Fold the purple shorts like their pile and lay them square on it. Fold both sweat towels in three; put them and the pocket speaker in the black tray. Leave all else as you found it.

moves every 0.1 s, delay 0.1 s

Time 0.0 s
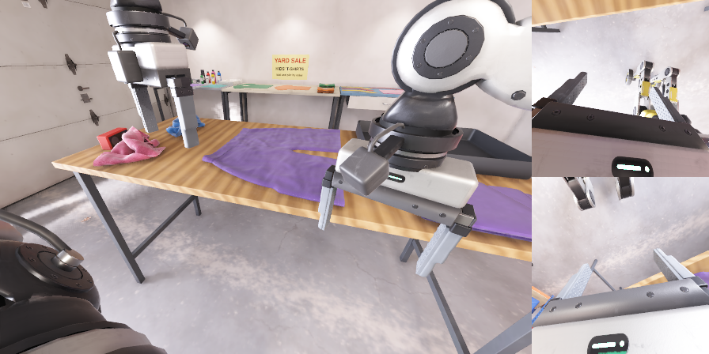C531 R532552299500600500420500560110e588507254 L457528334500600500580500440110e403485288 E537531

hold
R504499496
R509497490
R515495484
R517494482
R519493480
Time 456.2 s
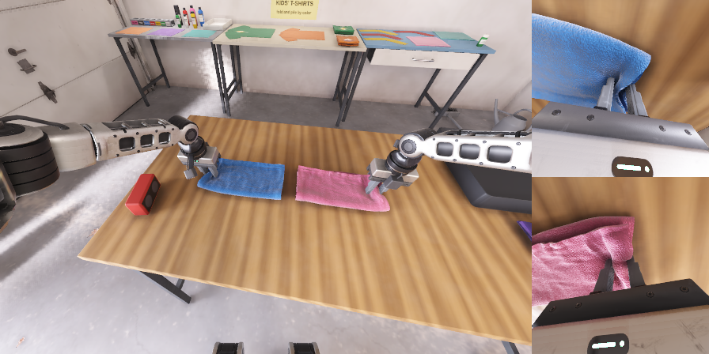C548 R584627352494599510598508484023e608536288 L451627371510597520402506519022e412545303 E500548

R496504500499500499493 L504504499499500501493
R496504500 L504504498
R496504500500500500493 L503504498500501500495
R497503500
R499504500500499500494 L502504499499500500495
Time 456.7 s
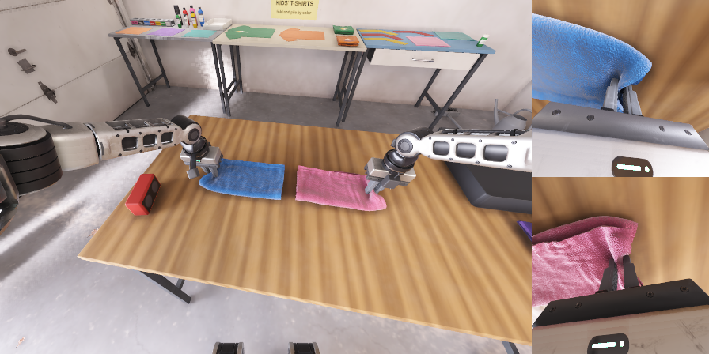C548 R582627352495599510598507484011e607535289 L452626371510597520402506519010e412545303 E500548

R499504500500499500494 L501504499499500500495
R499504500499500500495 L501505499
R499504500499500500495
R500504500500500500495
R500504500
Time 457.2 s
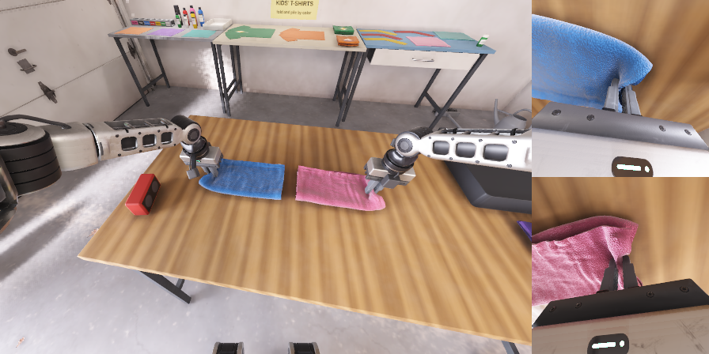C548 R582626352495599510598507484010e607535289 L452626371511597520402507519008e412545303 E500548

hold
hold
R499500500 L502502499499500501500
R497496501 L503498499
R496492501499500499500 L505494499500500501500
R496489501 L504490499500500501500
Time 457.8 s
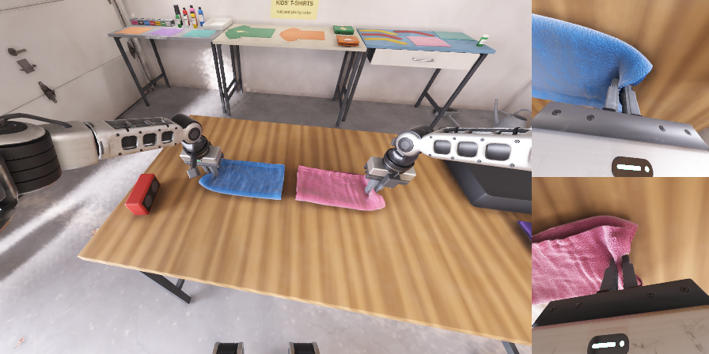C548 R581625352495599510599507484009e607535289 L453626370510598520402506519007e412545303 E500548

R496486501500499499500 L504487499500500501500
R496485501 L505484499500500501500
R495484500500500499500 L505483499500500502500
R495483501 L505483500
R495482501499500498500 L505483499500500501500
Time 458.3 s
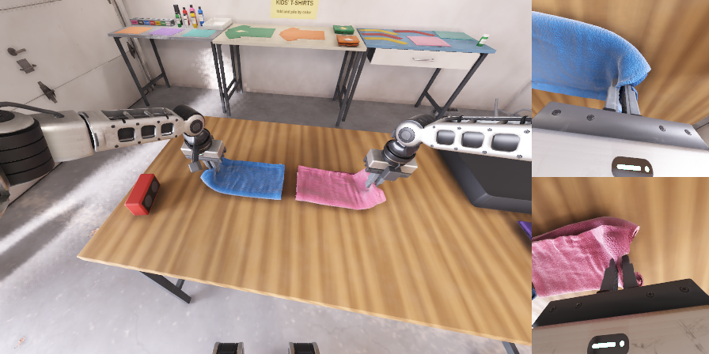C548 R579618352496599509599505485009e608531288 L455618370507598520402504519007e412541304 E500548

R494482501 L506482499500500501500
R493482501e498488501 L505481499500500502500
R495483500500500499500 L506482499e502487502
R495483500500500498500 L505483499500500501500
R495484501 L505485499500500501500
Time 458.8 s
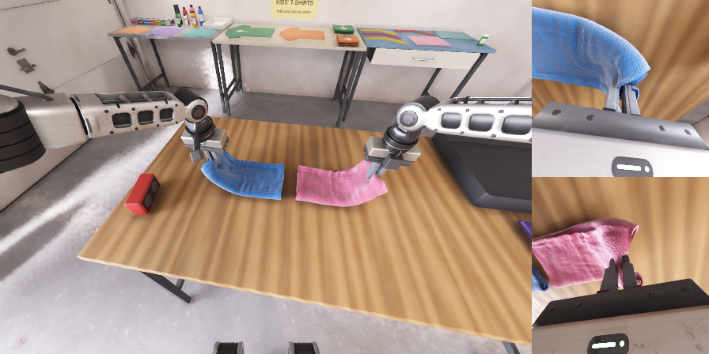C548 R576609353499600509599503484009e607526289 L458609369505598520402501519007e412535304 E500548

R496486501499500499500 L504487499500500502500
R496487501499500499500 L504487500
R496489501 L504489499500500501500
R497491500500499499500 L503491499
hold
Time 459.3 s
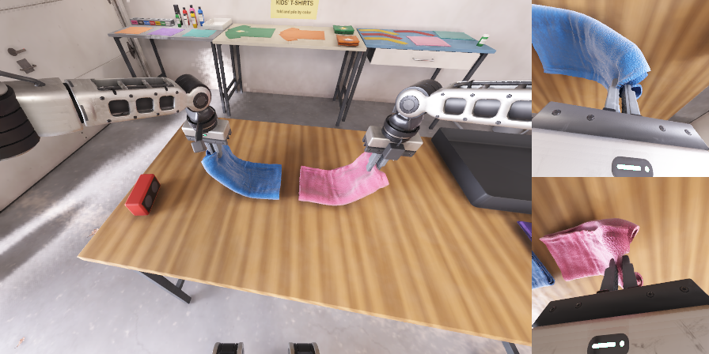C548 R574601353501600508599501484009e607523289 L460602369503598520402499519007e413531305 E500548

R500498500500500499500
L500500500
hold
hold
R498494501 L502494500
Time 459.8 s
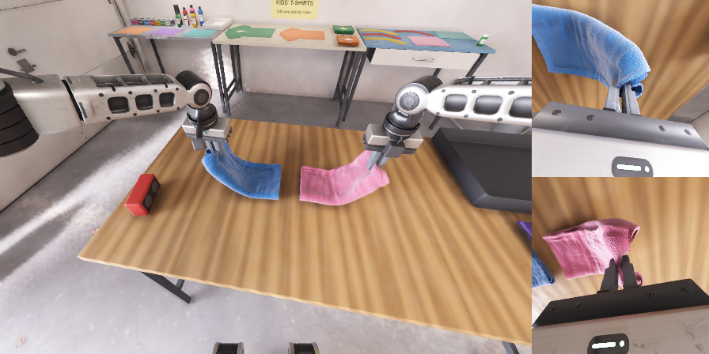C548 R573600353501600508599500485009e606522289 L461601369503598520402499519007e413531305 E500548

R495488501 L505487500500499500500
R493483501500501500500 L507483499
R493482501 L507482498499498500500
R493481501500501500500 L507481499
R493481502501501500500 L508480500500499500500
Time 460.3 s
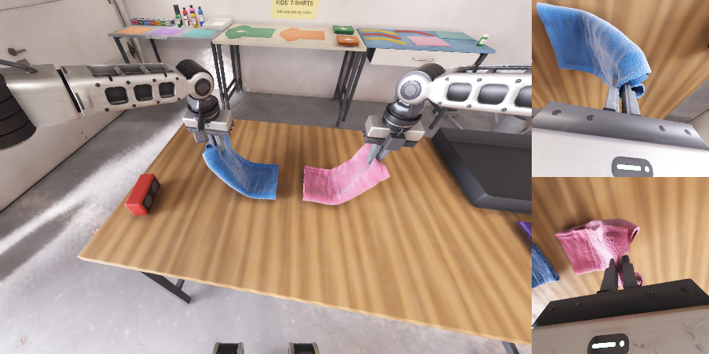C548 R571594353501600508599500484009e606520289 L463594368503598519402499517007e414528305 E500548

R493480502 L509479499500498500500
R492478502500502500500 L509478498e505487501
R492477501500502500500 L509477498499498500500e506487501
R491477501 L509476498499498500500e507487501
R491477502501501500500 L509476498499498500500e506488500
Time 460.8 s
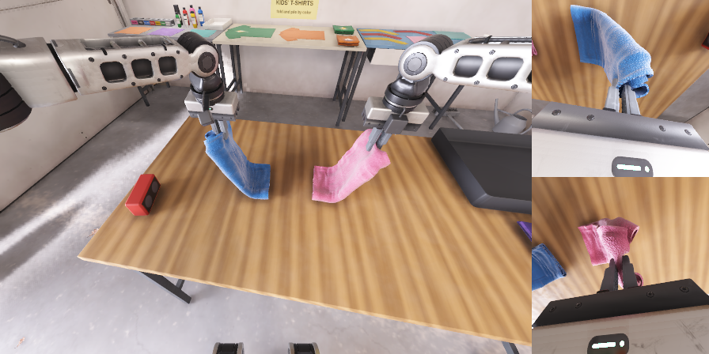C548 R567583354501600509598500481009e605516290 L468583368502598519401500515007e416522306 E500548

R491477502500502500500 L509476498500498500500e507488501
R491477501500502500500 L509477498500498500500e506489500
R491477501500502500500 L508478498499497500500e507489500
R492478501501502500500 L507478498499497499500
R492480501501503500500 L507479498
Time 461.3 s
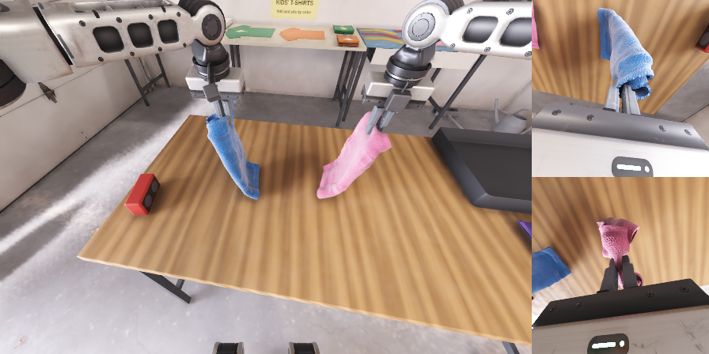C548 R562570355501600509598501479009e602511290 L473570367502598518401500511007e420516306 E500548

R493482500e494489501 L505481498500497500500
R493483500500503500500 L504483499499496500500
R493484500501508501500 L503485498499491499500
R493486500501512502500 L503486498500486497500
R493486499501514503500 L503486498500483497500
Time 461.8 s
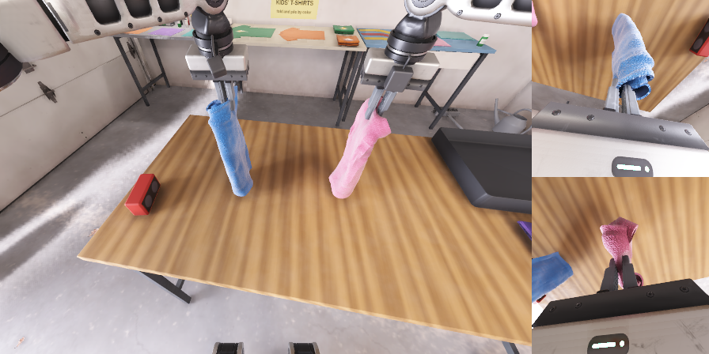C548 R558561355502599511596501472009e599506291 L475560366502599517400502503007e423512306 E500548

R493487499501515503500 L502486498500482497500
R493487500501515502500 L502486498500482497500
R493486500501515502500 L501487497500482497500e500491497
R494486499501515502500 L501487497500482497500e501490497
R494487499502515503500 L501487497500482497500e500490496
